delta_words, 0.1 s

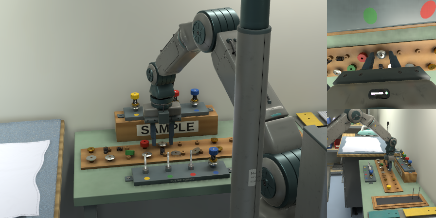R -15 762 1509, 0 100 0, 99 0 14, 42. Base. Camera 791, -1 40 92, 100 2 0

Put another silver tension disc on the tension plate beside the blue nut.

R down 4 tipaway 0 B500500500
